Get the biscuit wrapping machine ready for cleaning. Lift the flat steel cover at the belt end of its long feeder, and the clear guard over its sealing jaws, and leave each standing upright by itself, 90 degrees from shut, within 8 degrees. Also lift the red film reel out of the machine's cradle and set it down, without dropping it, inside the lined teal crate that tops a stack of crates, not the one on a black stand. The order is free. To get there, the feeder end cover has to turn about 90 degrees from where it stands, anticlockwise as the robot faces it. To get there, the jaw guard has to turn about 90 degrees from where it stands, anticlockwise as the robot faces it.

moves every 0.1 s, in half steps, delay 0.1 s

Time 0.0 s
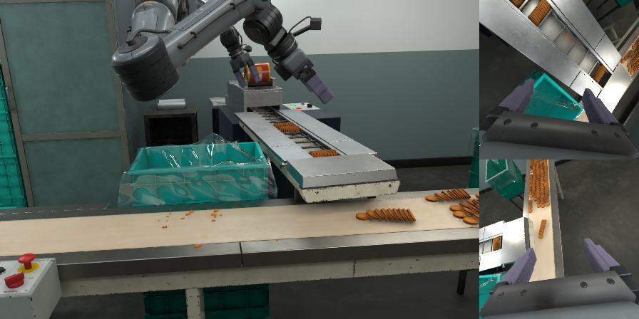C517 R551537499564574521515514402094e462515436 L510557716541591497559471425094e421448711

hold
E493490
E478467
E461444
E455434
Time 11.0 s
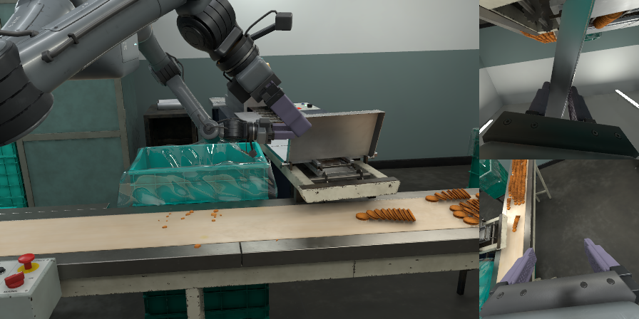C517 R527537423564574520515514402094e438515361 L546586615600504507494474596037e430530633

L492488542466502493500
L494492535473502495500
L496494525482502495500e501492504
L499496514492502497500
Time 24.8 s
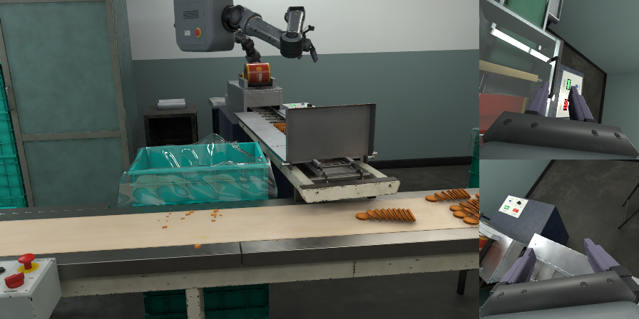C517 R588537822539574555571514431094e555515718 L525564999530574560585451518038e430509948

L517558539500500502500
L515544533
L512530525
L510522519
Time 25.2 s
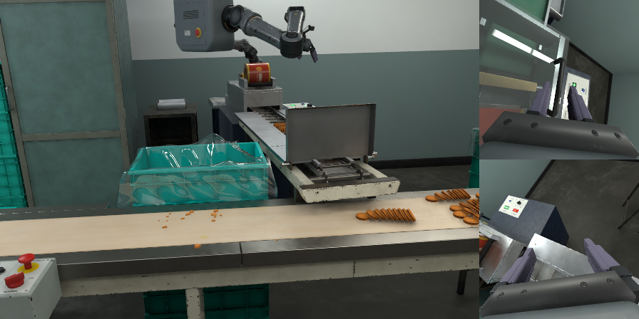C517 R588537822539574555571514431094e555515718 L529578999528575560587453518035e441512944

L509518515
L507510509
hold
hold
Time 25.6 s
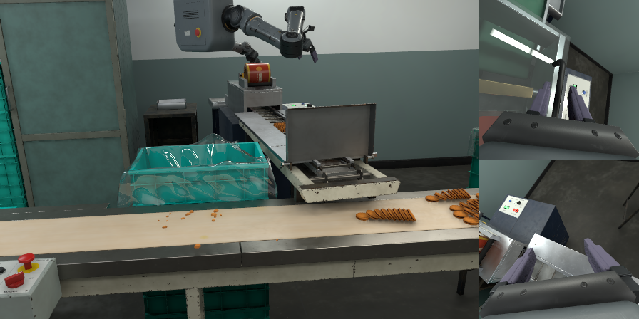C517 R588537822539574555571514431094e555515718 L530581999528575560587453517035e445513943

L500500498500500500464
hold
hold
hold
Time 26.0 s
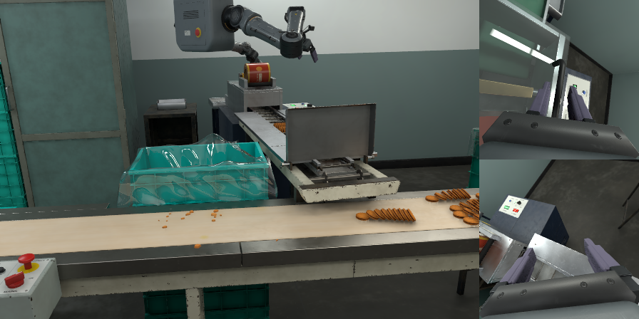C517 R588537822539574555571514431094e555515718 L530581999529575560587453517033e445513943

hold
hold
L502498502
hold
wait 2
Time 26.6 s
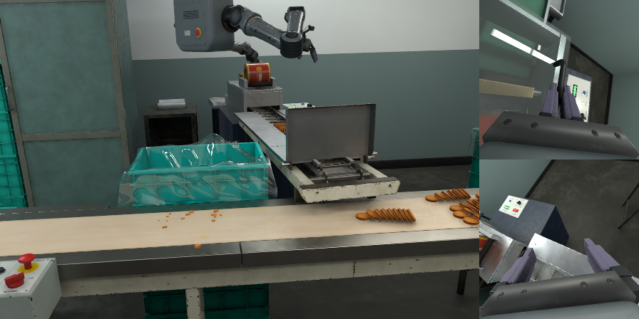C517 R588537822539574555571514431094e555515718 L530581999528575560587453518012e445513943

L500484500502502496500
L496470500501502494500
L492452499503502490500
L486436497503502488500
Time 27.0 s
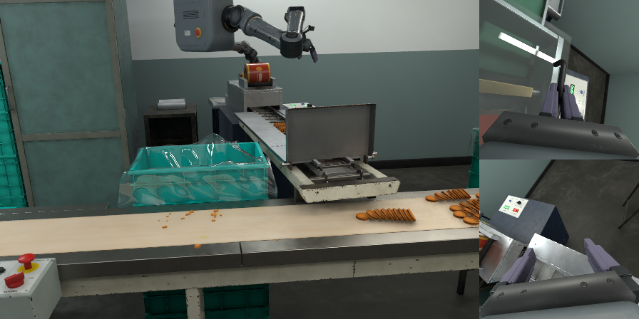C517 R588537822539574555571514431094e555515718 L529576999532573560584448517012e439512945

L478426496505502486500
L471424494507502483500
L465426493507502483500
L461428493507500483500e420480509
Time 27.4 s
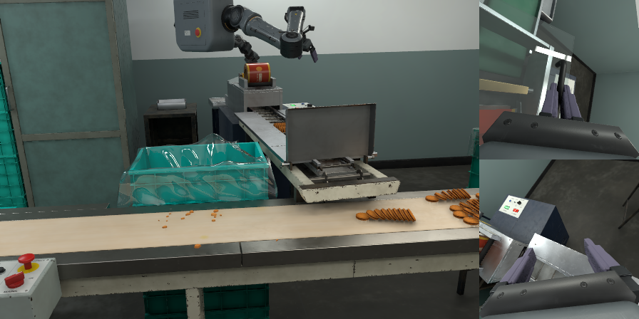C517 R588537822539574555571514431094e555515718 L523560999542567562576437516012e422509948

L455434492507500483500e420478505
L451436490507500483500e416480499
L447442491507500483500e417478495
L443446489505500484500
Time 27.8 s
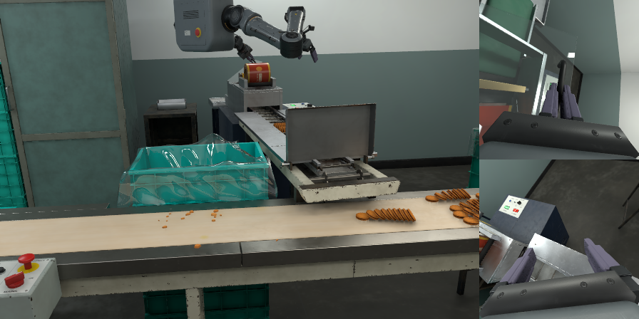C517 R588537822539574555571514431094e555515718 L512546999551558564567427514012e404504948

L439452489505502484500
L435454490505500484500
L431460488505500484500
L429466488505500484500
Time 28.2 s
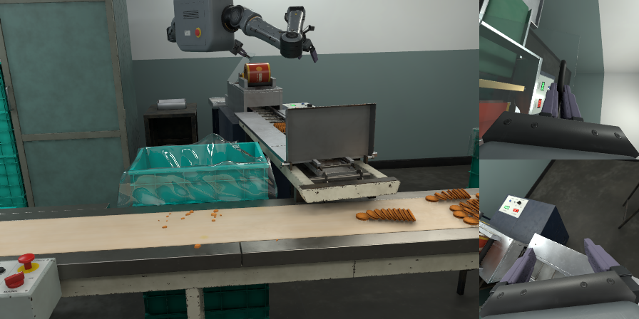C517 R588537822539574555571514431094e555515718 L500538999558550565557419512012e389500946

L427474488505500484500
L425478489505498486500
L423486489505498486500
L423492489505498486500
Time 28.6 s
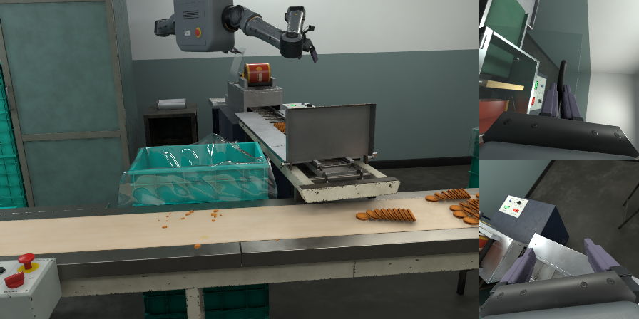C517 R588537822539574555571514431094e555515718 L482532999565538566544410509012e368488936

L429498490505498486500
L437502493503498488500
L453504496503498494500
L468504499502498498500
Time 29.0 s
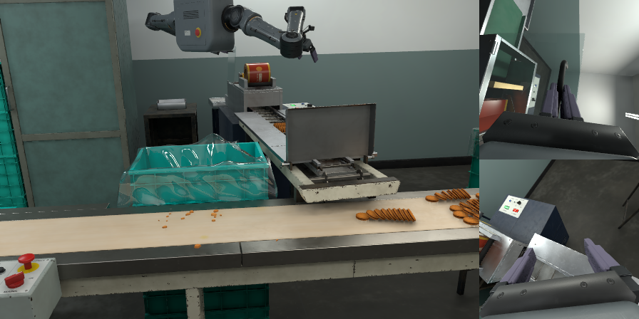C517 R588537822539574555571514431094e555515718 L469532999568529567534406507012e360479929

L482504502
hold
L496502504500498502500
hold
L500498500500500500500
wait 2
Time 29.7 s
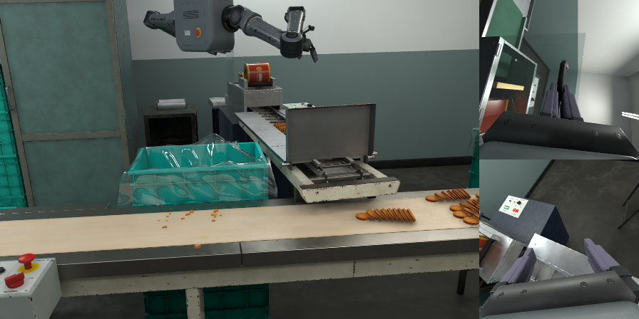C517 R588537822539574555571514431094e555515718 L467532999569529567533406506012e359478928

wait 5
L500498500500500500517
L500500500
hold
hold
hold
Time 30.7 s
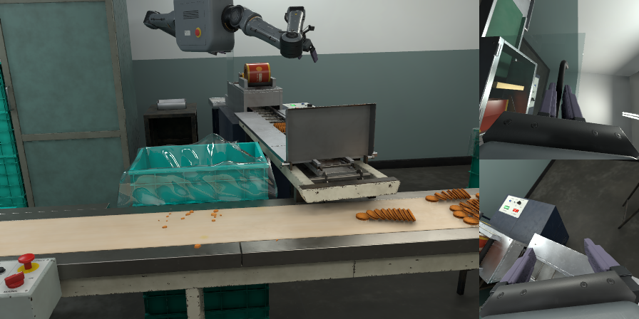C517 R588537822539574555571514431094e555515718 L467532999569528567533406506028e359478928

hold
hold
L491498493
L478494482500498502503
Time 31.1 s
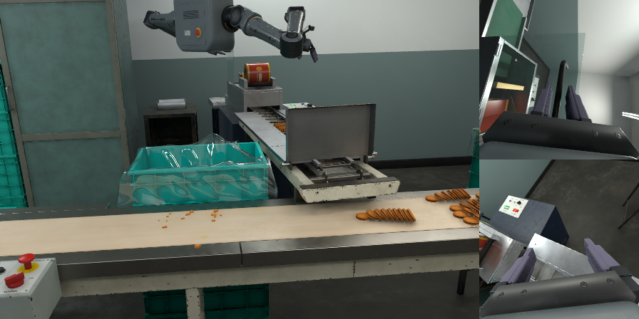C517 R588537822539574555571514431094e555515718 L467532999569529567533406506029e359477928

L472494458500502500500
L474498428499508494511
L486508407499516490500
L505520397499522486508
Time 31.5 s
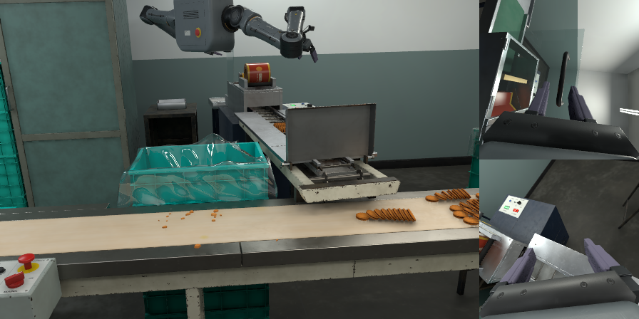C517 R588537822539574555571514431094e555515718 L461532993573527563530405505040e355469922

L517528394499524484500
L521530394499524484506
L523530396499524486500
L529530397501522486506
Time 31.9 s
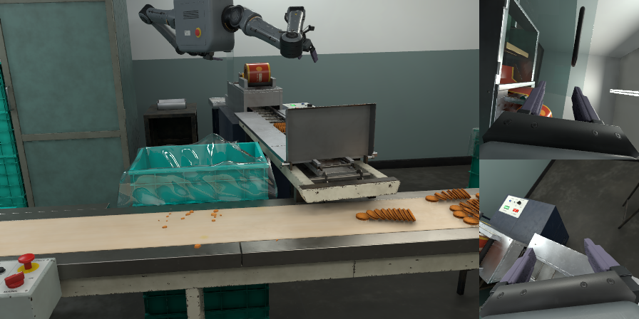C517 R588537822539574555571514431094e555515718 L465538970586518548520402502052e355471923

L537532398501522486500
L543534400499522486504
L548532403499522486500
L554532407499520486504
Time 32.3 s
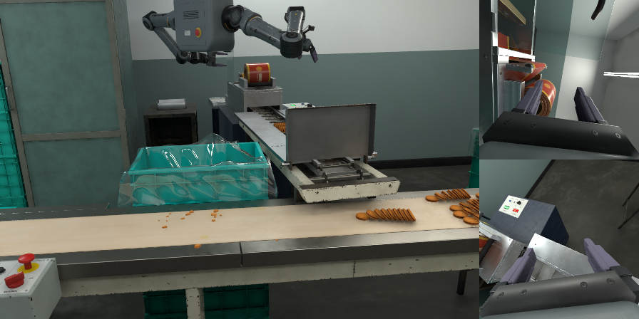C517 R588537822539574555571514431094e555515718 L473544950593510535511401500062e358479928

L557532413499518488500
L557530421499516490500
L547524438499514492500
L533516459500510496500
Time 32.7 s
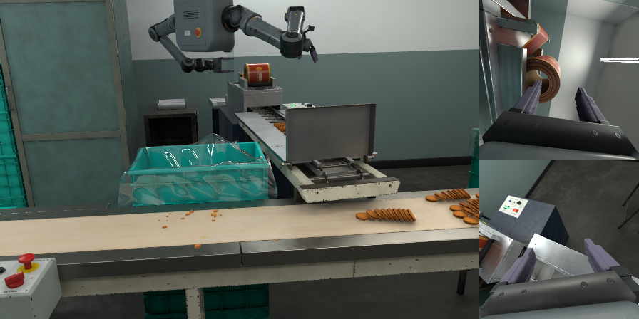C517 R588537822539574555571514431094e555515718 L486551930598501522501400500066e367500933

L516510479500506498500
L507504491
hold
L502500498
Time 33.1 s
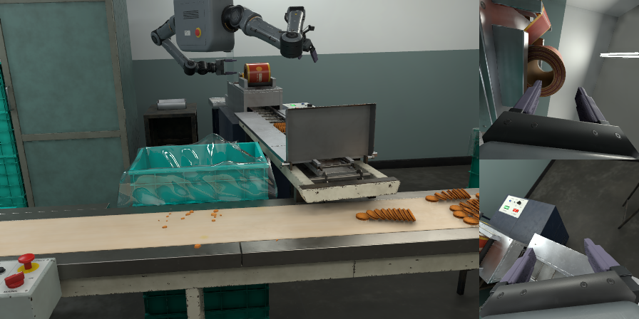C517 R588537822539574555571514431094e555515718 L489553927598500519500400500066e368503933

hold
L500500500
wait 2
L514498505
L531498509500500500496
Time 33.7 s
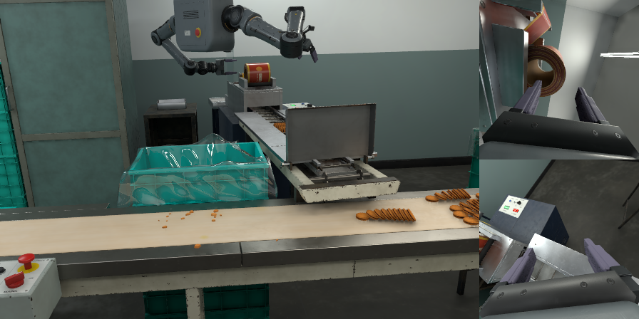C517 R588537822539574555571514431094e555515718 L489553927598500519500400500066e369504934

L547500512
L555500513e533526515
L560500515
L564498515
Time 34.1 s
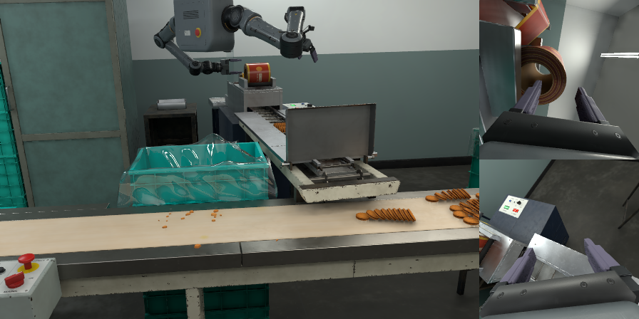C517 R588538822539574555571514431094e555515718 L500552930598500519500400500062e375509936

L563500513
L561500513
L549500510
L537500507
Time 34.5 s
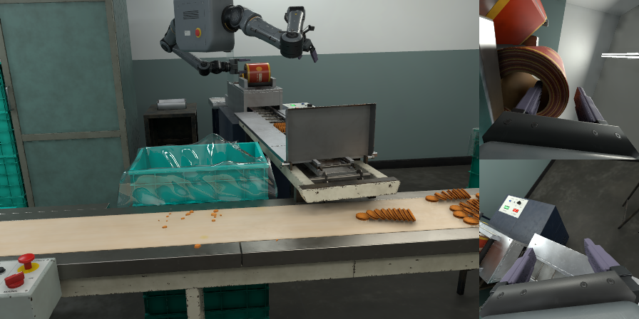C517 R588537822539574555571514431094e555515718 L514552933598500519500400500062e384516938

L529500506
L525500506
L514500503
hold
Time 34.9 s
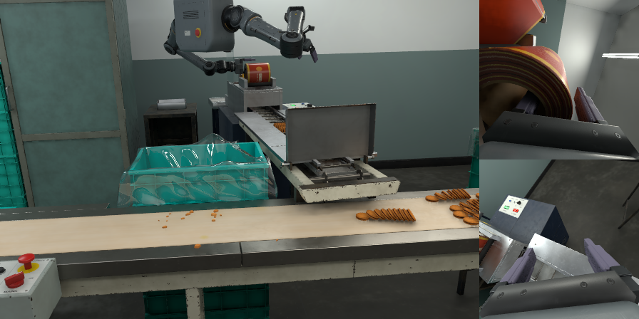C517 R588537822539574555571514431094e555515718 L520552934598500519500400500062e387518939

hold
L500500500500500500460
L500500500500500500460
L500500500500500500460
hold
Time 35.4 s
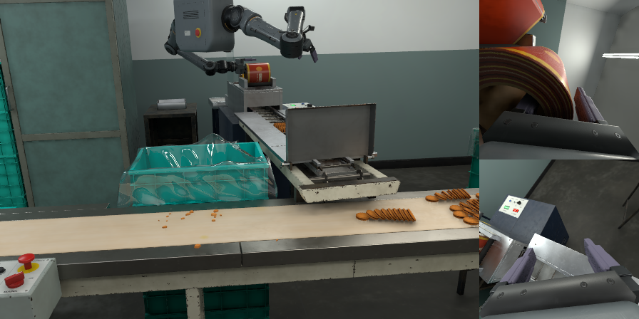C517 R588537822539574555571514431094e555515718 L520552934598500519500400500055e387518939

L500500500500500500460
L500500500500500500460
hold
hold
hold
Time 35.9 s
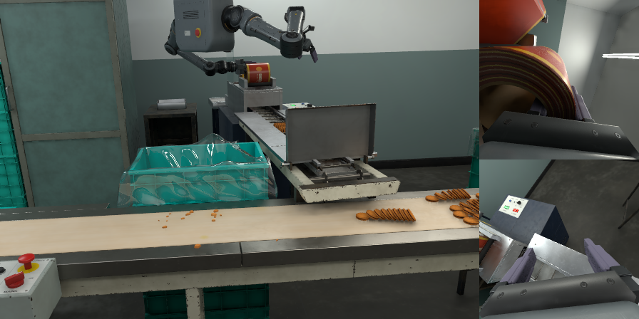C517 R588537822539574555571514431094e555515718 L520553934598500519500400500034e388518939

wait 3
L502480500
L502462496
L505438492500502498500
L511424485500504502500
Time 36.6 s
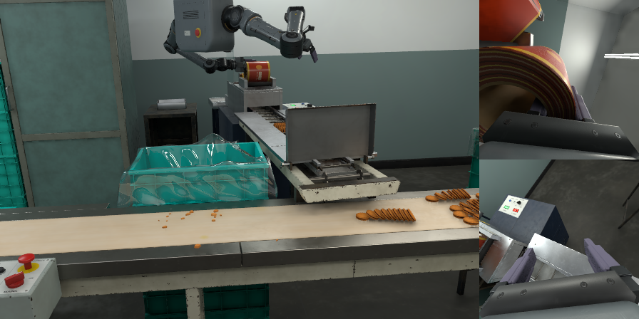C517 R588537822539574555571514431094e555515718 L520547932598503519503400500034e386515940

L522426472501510512500
L529442459502514520500
L532458453502518524500
L534470451502518528500e534470521
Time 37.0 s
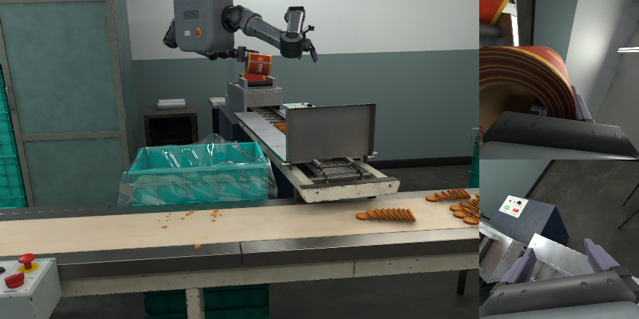C517 R588537822539574555571514431094e555515718 L525535924598520509520402499034e386506943

L534476455504518528500e546472524
L534476455504518528500e559472527
L532476455502518528500e573472526
L532474455503518530500e588470524
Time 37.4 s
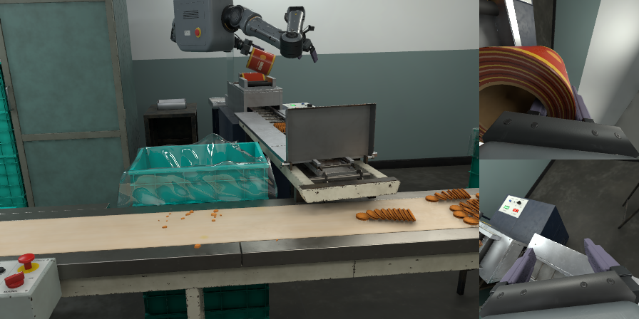C517 R588538822539574555571514431094e555515718 L532532913590543497543410493034e400500949

L532476455503518530500e596464522
L532474457503518530500e602456515
L530476457501518530500e607452503
L528474457500516528500e598448497
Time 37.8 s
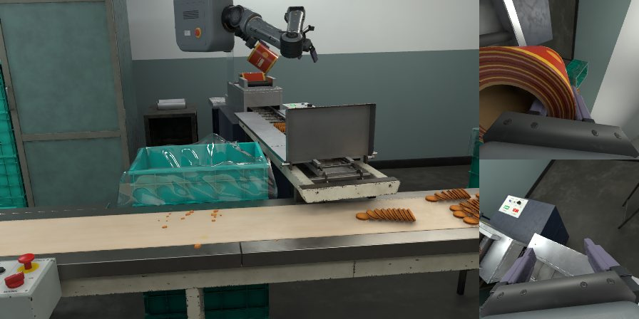C517 R588537822539574555571514431094e555515718 L538528903575564485562423484034e423490952

L523480466502514524500
L518484474502510518500
L509490487501506510500
hold
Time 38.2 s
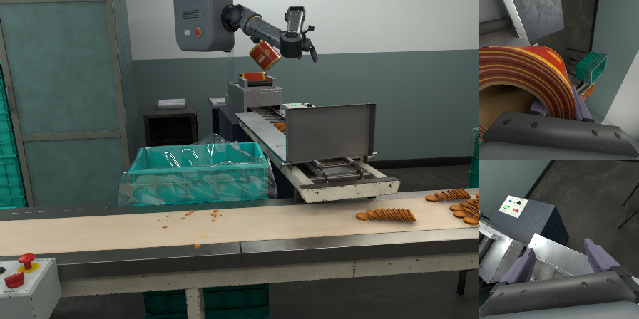C517 R588537822539574555571514431094e554515718 L542525897564574480571433478034e436484950

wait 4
L500494502
hold
hold
L500492502
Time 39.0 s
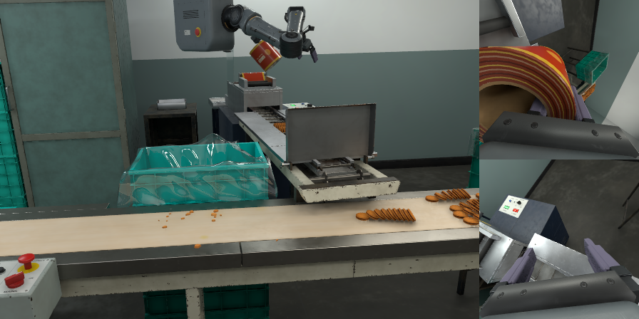C517 R588537822539574555571514431094e554515718 L542525897564574480571433478034e436484950

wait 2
B499499499
B496496494
B492491488
L500494498500500502500 B488486481
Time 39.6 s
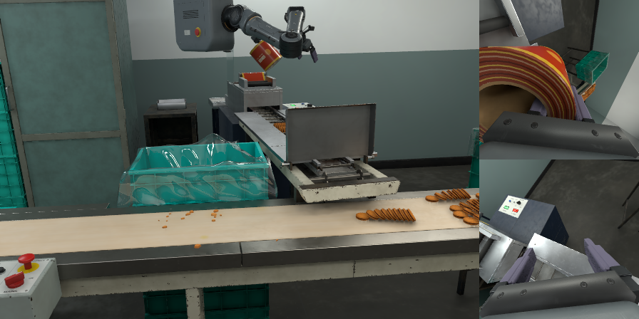C517 R588538819539574555571514430094e553515714 L543525895564574480570433477034e439484948

B484481475
B480477469
L498496500 B476474464
B473470459
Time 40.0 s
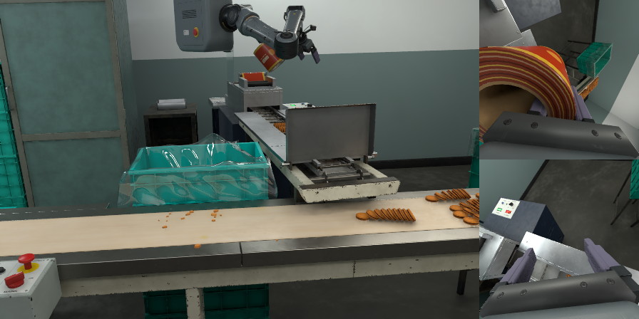C517 R588537796544574551565514425094e543515692 L550525875562574474569433471034e451484936

B469466453
B466463448
B462460444
B460457440
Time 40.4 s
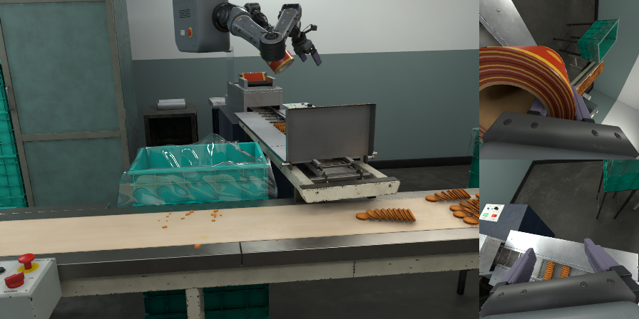C517 R583537755551574544553514416094e522515657 L557525839557574465564433462034e469484912

B457455437
B455453433
B453451431
B452450429
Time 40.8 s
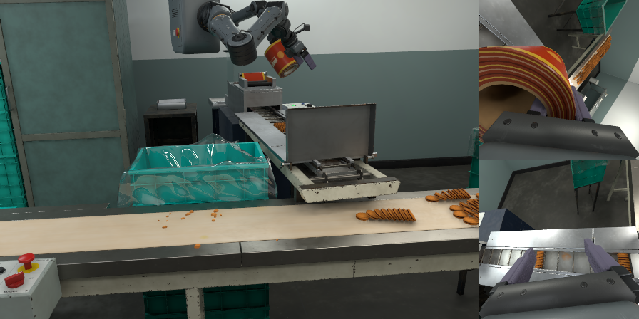C517 R567537702559574533535514407094e487515618 L558525790549574455555433450034e487484878

B451449427
B450449427
B450448427
B450448426
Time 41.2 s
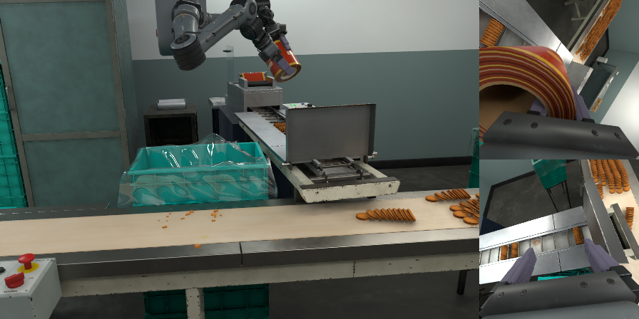C517 R537537648565574519514514402094e440515584 L548525735538574445542433439034e498484837

B451449427
B452450429
B453451431
B455453434
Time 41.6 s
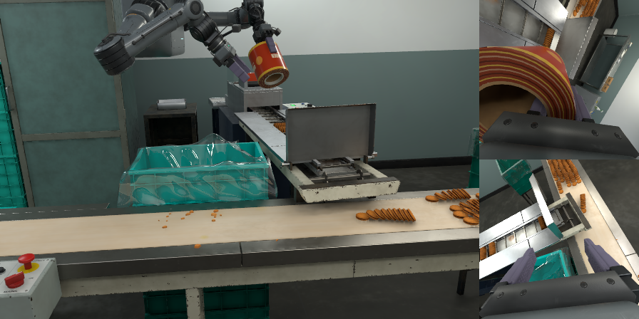C517 R495537602567574505491514401094e387515561 L526525685525574438528433431034e500484796

B457455436
B460458440
B463460444
B465462448
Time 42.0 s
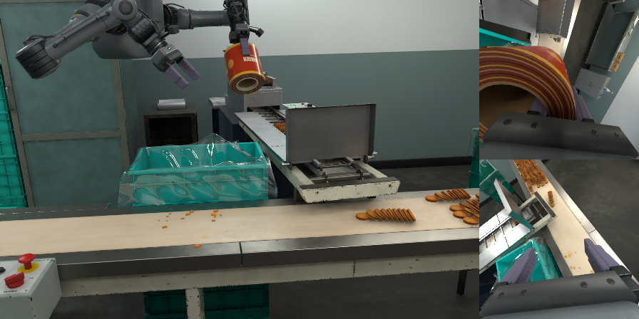C517 R452537571567574491473514405094e339516552 L498525646512574434514433427034e495484761

B468466452
B472469457
B476473463
B480477469
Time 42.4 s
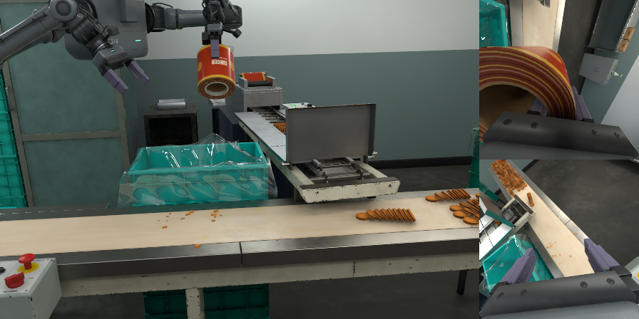C517 R417537553565574482459514410094e305516550 L473525621503574433503433426034e486484737

B484482474
B488486480
L504492503500500500500 B491490487
B495495494
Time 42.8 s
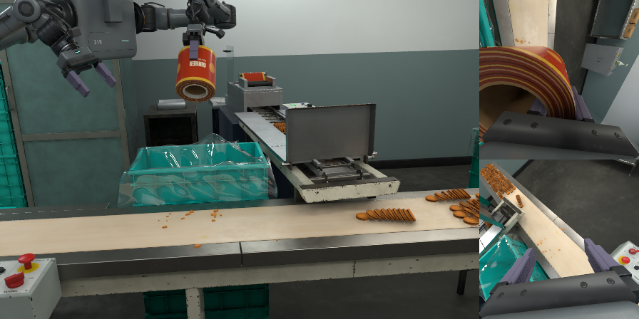C517 R398537547563574477453514413094e288515551 L459525610498574433498433426034e482484726

hold
hold
hold
hold
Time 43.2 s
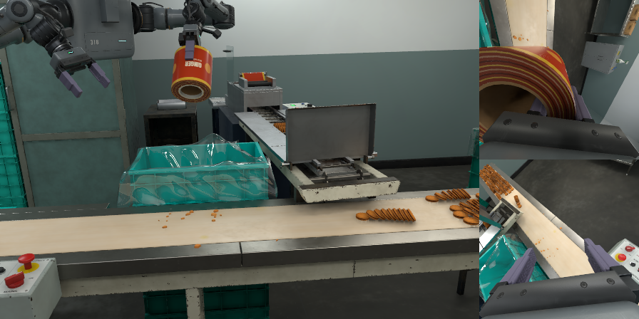C517 R396537546563574477452514413094e288515551 L458525610497574433498433426034e481484726

L498508510504504499500
L497524520511506498500
L492546533517510495500
L490560543521514494500
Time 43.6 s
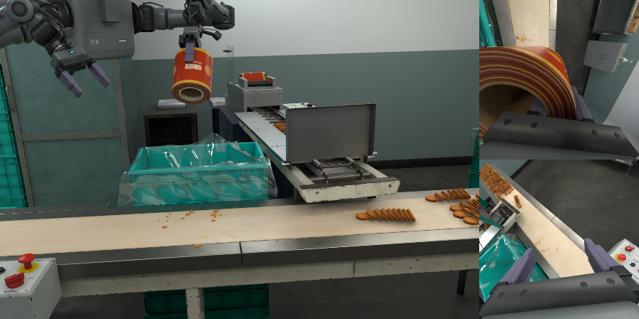C517 R396538546563574477452514413094e288515551 L457530612496577436494436423034e481485726

L488576555526518492500
L488584559528520491500
L485588560530522491500
L485586560530522491500e500514488
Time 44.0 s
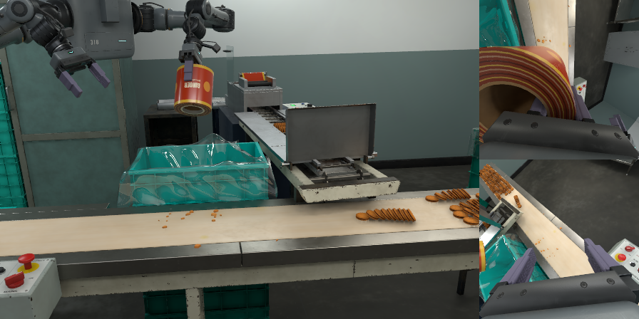C517 R396538546563574477452514413094e288515551 L454546622494586450481450416034e481488727

L487586563530520491500e499514482
L489586561530520491500e500516480
L488588559530520491500e499516471
L488588557528518491500e500500465
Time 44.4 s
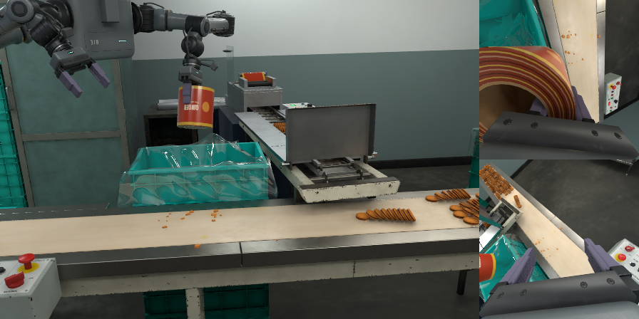C517 R396538546563574477452514413094e288515551 L451570637493596473462472412034e481494723

L491588553526516490500e498506463
L495586550524514490500e494524462
L492588543522512492500e492536464
L493592537519510495500e489542468
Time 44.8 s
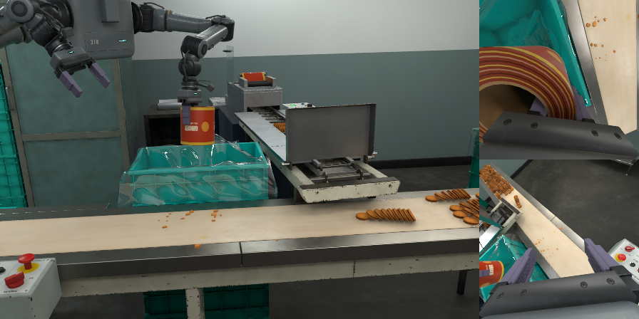C517 R396538546563574477452514413094e288515551 L448591648497599490450490414034e480500717

L495594530515508497500e486548473
L498594524511506496500e483558483
L497594518509502495500e479560482
L498596514509500495500e478554476
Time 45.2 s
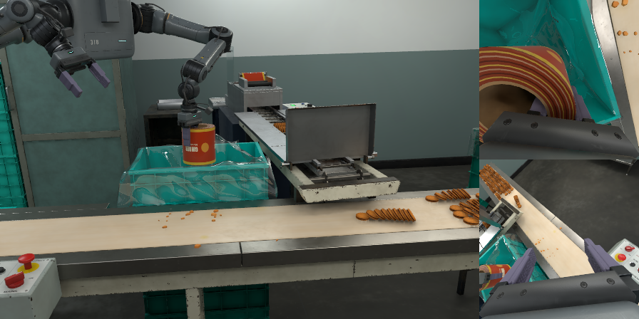C517 R396537546563574477452514413094e288515551 L447611653498600497445496417034e477509716

L499596508e477550472
L501596504505500497500e473552471
L502596502e469552468
L502596500e465552467
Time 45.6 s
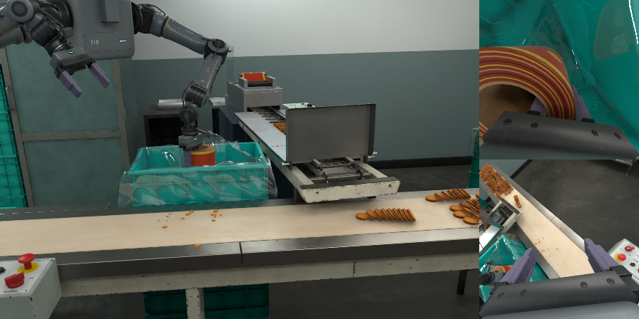C517 R396537546563574477452514413094e288515551 L447638655499600498444498417034e470525711

L502596500e460554462
L502596500e455554457
L502592500e449556456
L502588500e443554455
